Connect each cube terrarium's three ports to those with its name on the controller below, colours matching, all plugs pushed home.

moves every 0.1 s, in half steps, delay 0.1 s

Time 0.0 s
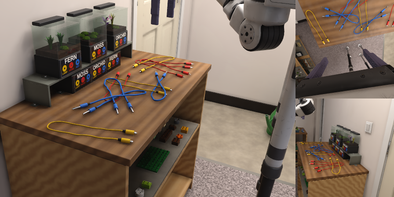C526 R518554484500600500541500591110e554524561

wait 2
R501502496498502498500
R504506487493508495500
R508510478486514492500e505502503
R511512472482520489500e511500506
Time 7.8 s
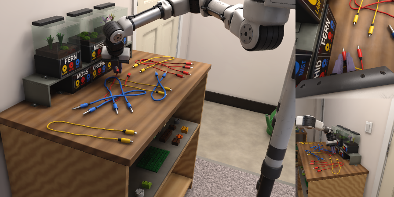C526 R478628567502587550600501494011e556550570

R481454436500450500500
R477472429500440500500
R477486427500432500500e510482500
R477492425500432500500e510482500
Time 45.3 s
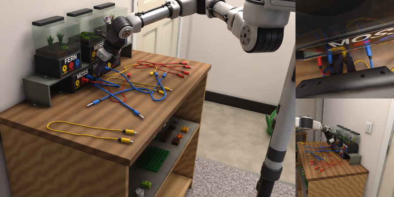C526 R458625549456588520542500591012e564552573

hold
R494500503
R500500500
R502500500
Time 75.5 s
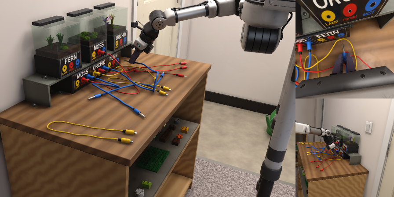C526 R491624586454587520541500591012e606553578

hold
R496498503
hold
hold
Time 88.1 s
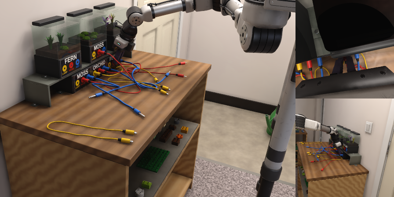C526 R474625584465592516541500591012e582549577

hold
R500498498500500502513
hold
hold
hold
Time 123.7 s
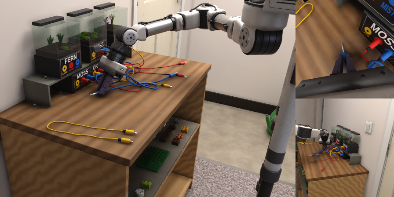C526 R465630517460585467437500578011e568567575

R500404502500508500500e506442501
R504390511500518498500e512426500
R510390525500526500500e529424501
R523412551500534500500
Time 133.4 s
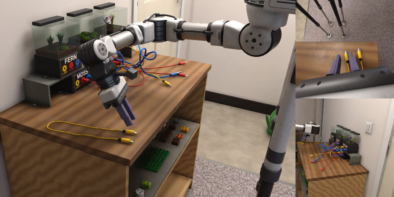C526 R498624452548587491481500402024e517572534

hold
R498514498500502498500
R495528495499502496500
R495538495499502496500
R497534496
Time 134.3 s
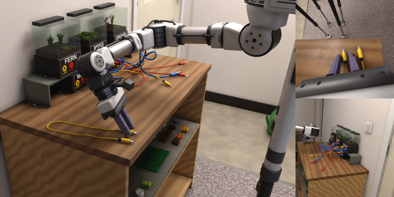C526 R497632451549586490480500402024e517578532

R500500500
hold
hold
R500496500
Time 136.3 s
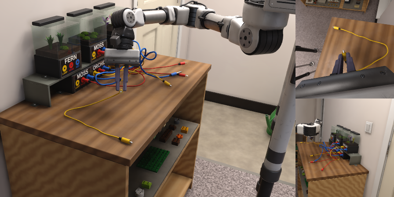C526 R487610480497586450400500505011e553565569

R467482553500576500500
R469484552500576500500
R467484555500576500500
R467486557502576500500e527444503
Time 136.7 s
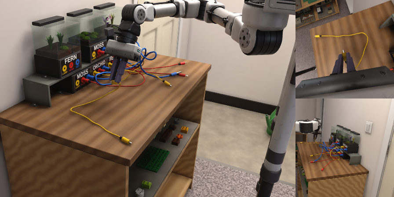C526 R480606490473586457416500554011e564559574

R465490557502576500500e518440499
R465494557500576500500e505448493
R463502555500578500500e492462491
R463506553500578500500e477468486
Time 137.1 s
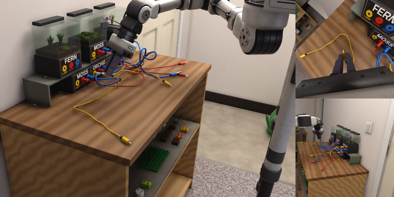C526 R473605502456587477454500589011e568548574

R462514549502576502500e464474482
R461524545500576502500e451486478
R462538539500574502500e441498476
R465550535500570500500e437514477
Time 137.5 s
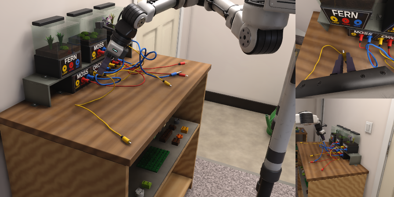C526 R465609511450586503505500600011e562543570

R474560525500554500500e444528479
R483564517500540500500e454532484
R491556508500522500500
R494542503
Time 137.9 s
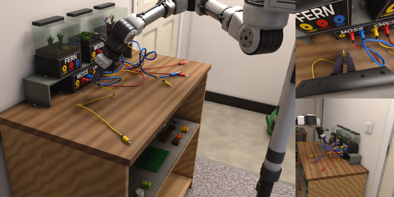C526 R461621516454587520539500592011e551548566

R494524503
R491510506500500500500
hold
hold
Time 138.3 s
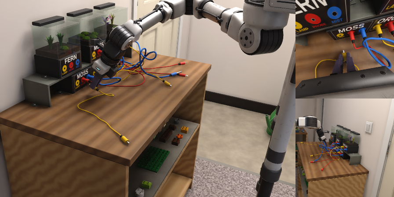C526 R459625516454587520541500591011e548551565

hold
R515496491
R530488485
R538458483497500494500e519466505
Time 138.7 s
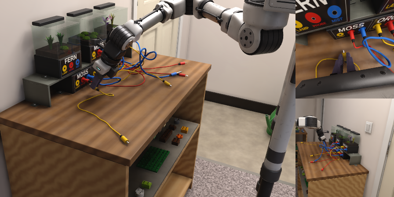C526 R461625515454587520541500591011e548551565

R532424484494500489500e518448499
R520398486491502481500e511442492
R510398478490502475500e493452483
R502450455487502472500e465476474
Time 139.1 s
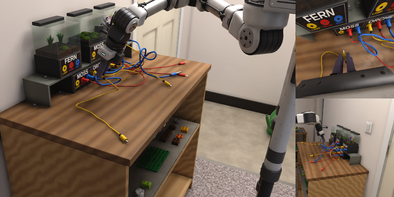C526 R466609513462591517541500591011e552543566

R498516433487500474500e439508464
R498576443487500474500e441544474
R501602469490500475500e454560484
R504602489491502481500e473562495
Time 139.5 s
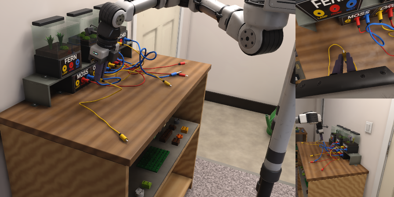C526 R467614502480598509542500591011e543543560

R503588493494502489500e481548495
R502562498497500494500
R500542500
R500520502
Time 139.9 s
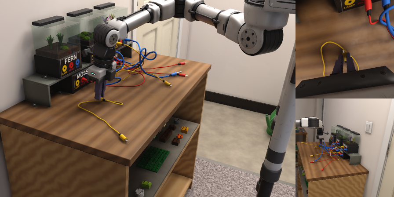C526 R467630501488599506542500591011e538553558

R500508500
hold
hold
R500500500500500500521
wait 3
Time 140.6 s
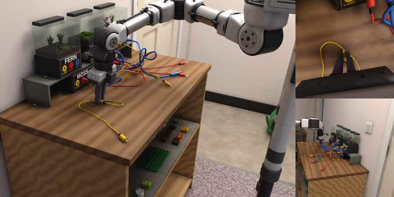C526 R467632501488599506542500591011e538555558

hold
hold
R500498500500500500510
R498490500503500506500
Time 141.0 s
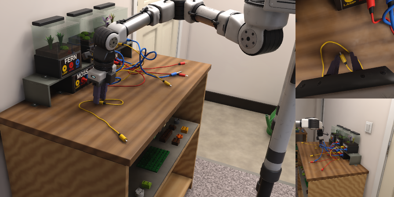C526 R467632501488599506542500591032e538555558

R498482502506500513482
R496474503513500526500
R496470503517498538500
R498470500519498541500e517468507
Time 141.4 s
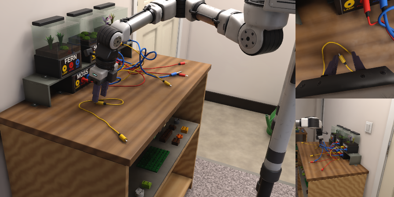C526 R467629501479597510542500591042e540553559

R502474500517498538500e515468503
R506484497512498524500e506478499
R508496497506498511500
R504500497503500504500
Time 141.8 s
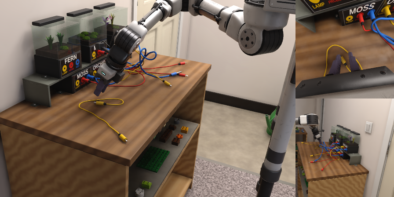C526 R467624501456588520541500591024e542547560

hold
hold
hold
hold
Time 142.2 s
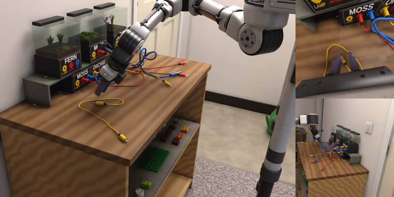C526 R467623501454587521541500591024e542547560

hold
R501504496500488502500
R503506491501474504500
R504510487501462504500
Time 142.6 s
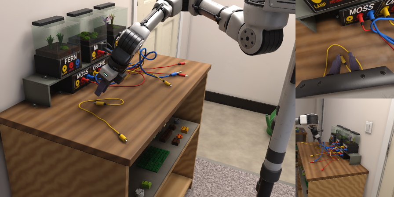C526 R467624500454586520539500592024e543547561

R503510483501454506500e530502519
R503510483501460504500
R502508487501472504500
R501522494500486502500
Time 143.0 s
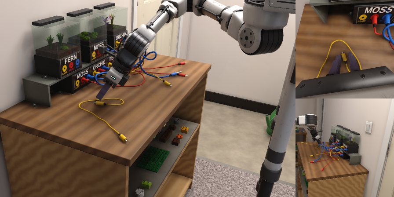C526 R468626498447585506512500599024e548548564

R502536500
R500536500
R500522500500500500476
R500510500
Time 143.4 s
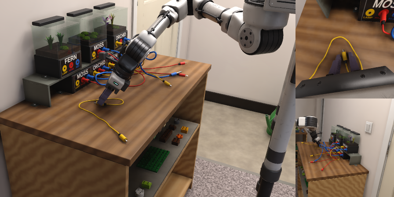C526 R468631497446584503506500600024e548552565

hold
hold
hold
hold
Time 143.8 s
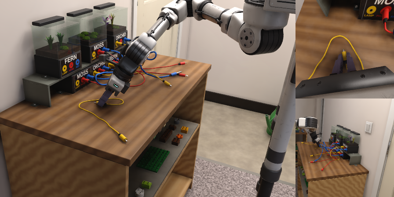C526 R468632497446584503505500600012e548553565

R500498500
R500482500e502482498
R500460500e506466497
R500426500500504500500e511448496
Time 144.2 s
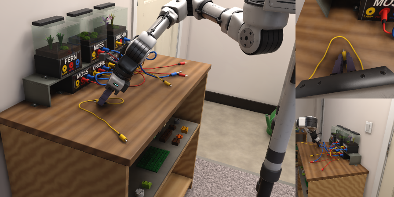C526 R468630497446584503505500600012e548552565

R499402506500510498500e515436493
R490390522499518496500e519430493
R481394544499524496500e523436492
R468420571499528496500e521480504
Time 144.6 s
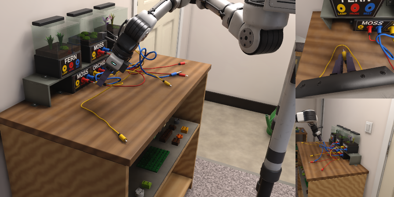C526 R467611500448585507514500599012e551540564

R460458586500528498500e515520514
R465524575500528498500
R478576549500526498500
R491598520500520498500e471548497
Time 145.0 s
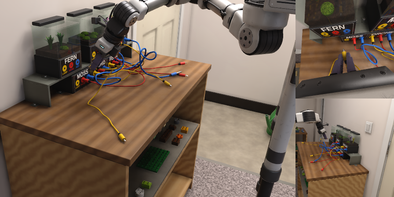C526 R460607514452586516533500595012e554540566

R499590508500514498500e477544498
R502568502e483532497
R500546502
R494522501
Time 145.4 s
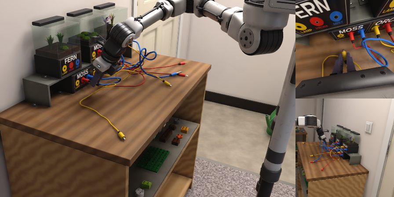C526 R460623516454587520540500591012e549549565

R490508504
hold
hold
hold
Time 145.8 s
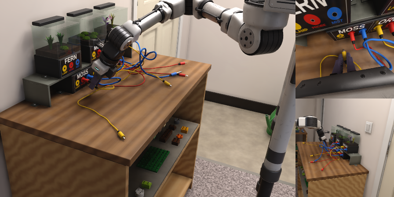C526 R459625517454587520540500592012e548551565

R490500504
R481500507500502502500
R470498511
R466498514
R470498513
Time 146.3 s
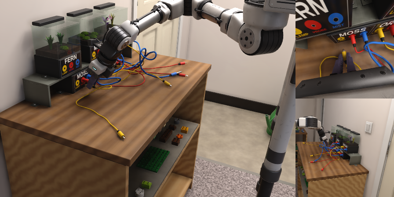C526 R455625518454586521541500591012e547552564

R479500508
R487500504e493496495
R492498503
R496498503
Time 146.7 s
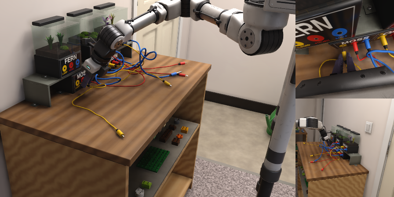C526 R450625520454586521541500591012e545553563

hold
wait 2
R498500502
R494500503
R489500506
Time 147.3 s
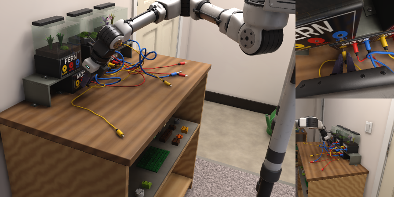C526 R450625520454586521541500591012e545552563

R487500506
R485500507
R485498507500502500500
R481498507
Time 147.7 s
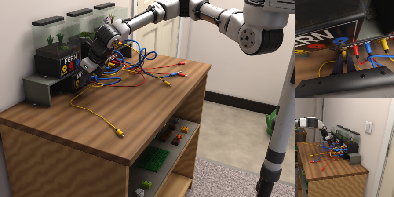C526 R448625521454587521541500591012e544553563

R479500510
R481500507
hold
R496500501
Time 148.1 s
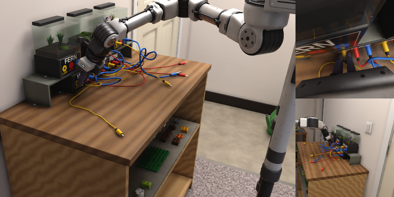C526 R446625522456587521542500591012e543554562

R502500498
R504500497
hold
hold
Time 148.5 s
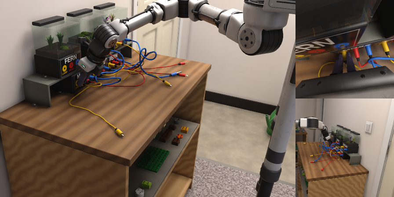C526 R446625522454586521542500591012e543554562

R502498498500498498513
hold
hold
hold
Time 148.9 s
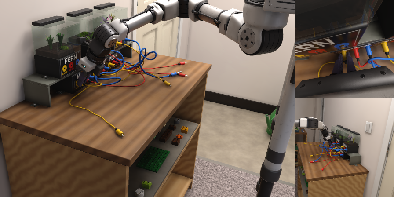C526 R446625522455587521541500591012e543554562

hold
R502500500
R502498500e502490500
R510484496
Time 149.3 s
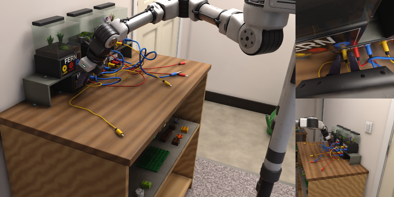C526 R447625521455587521541500591025e543554562

R517464491
R520436488500490500500
R522416484500478500500e535454512
R521418472500460500500e541456515
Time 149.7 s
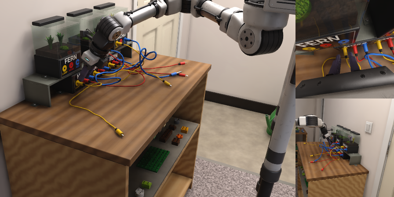C526 R450616520454587519537500593025e546549563

R521436456500444500500e539472515
R523466443498434498500e533496516
R525488437498430498500e527512518
R529506432500430500500e519528517
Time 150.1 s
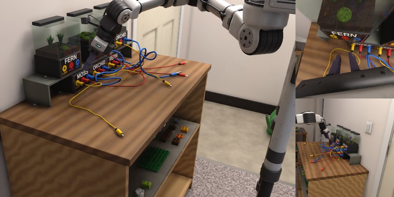C526 R455605511450587500500500600025e553543566

R530512430500428500500e510534512
R533518433500428500500e506536509
R533520435500428498500e499538506
R533520435500428500500e490544502
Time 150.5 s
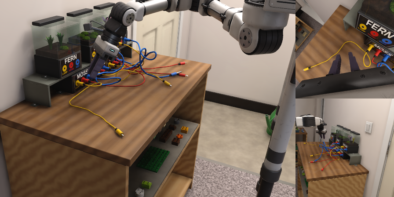C526 R461607497456587476452500588025e556549569

R533520435500428498500e484548499
R536522437500428500500e476544492
R536522437500428500500e472546489
R536518439500428500500e463542484
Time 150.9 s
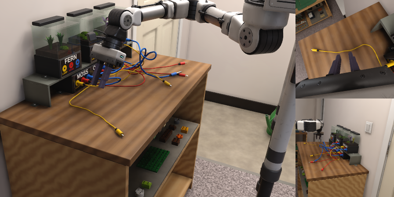C526 R468611485472587459416500555025e553558569

R536514439500428498500e457536477
R538514438500426498500e455530473
R538512438500428500500e447526465
R538508440500428500500e449520464
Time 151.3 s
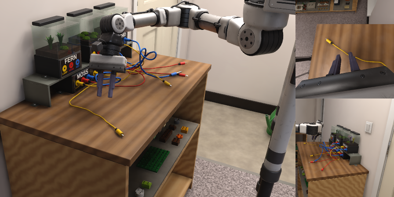C526 R476614472496587450400500508025e545565564

R541508442500428500500e446518459
R538508440500430500500e443512453
R538512438500436500500e442512447
R536520439500450500500e451514452
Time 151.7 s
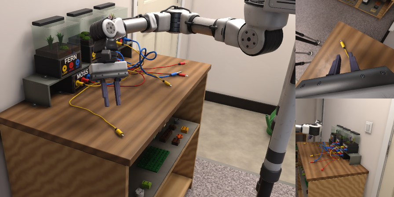C526 R484616461520587454408500460025e534569556

R533528445500466500500e462514460
R522532464500482500500
R513530479500492500500
R503520493
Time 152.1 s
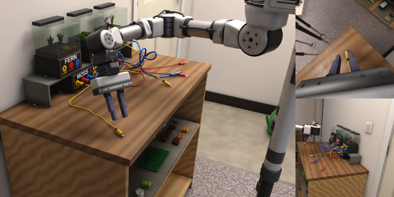C526 R490622451529587460419500441025e527571547

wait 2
R500500500
hold
R498508498500502500500
R495522495498506498500
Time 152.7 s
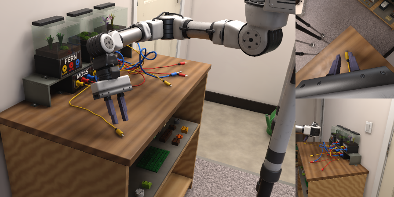C526 R490623451529587460419500441025e526573547

R495532495498506498500
R495536497
R498532498500502500500
R500524500e502504502
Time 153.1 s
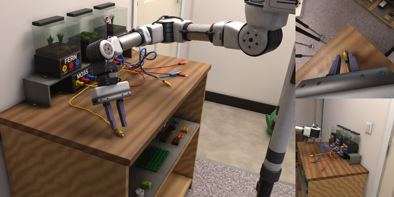C526 R489629450529586458417500444025e527577546

R500514500500502500475
hold
R500502500500500500500
hold
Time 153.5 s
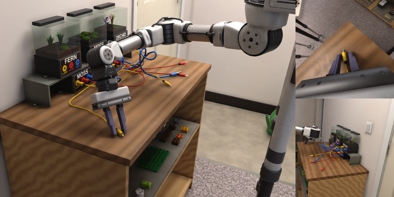C526 R489632450528586458417500444023e527578546

hold
hold
R500490500
R500470500
R498446513500506500500
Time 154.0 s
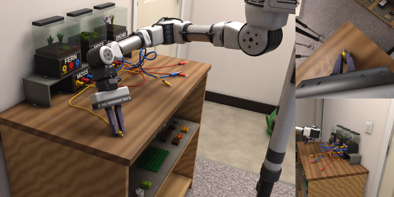C526 R489632450528586458417500444012e527577546

R497426531500516500500e524462532
R495428552500532500500e543462549
R491444566500548500500e564464564
R490462571500562500500
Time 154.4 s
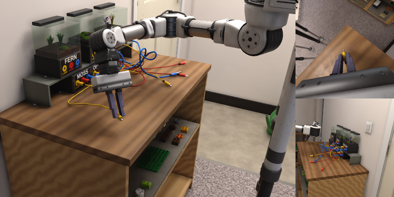C526 R488619455523586455411500454012e531571552

R490472571500568500500
R490476569500570500500e583474556
R488478569500570500500e580468549
R488478571500570500500e581464543
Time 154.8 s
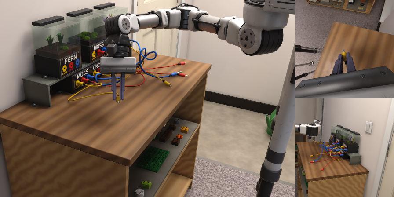C526 R486613469501586449400500497012e546566565

R488480571500570500500e575460534
R490480573500570500500
R491480575500570500500
R491480577500570500500
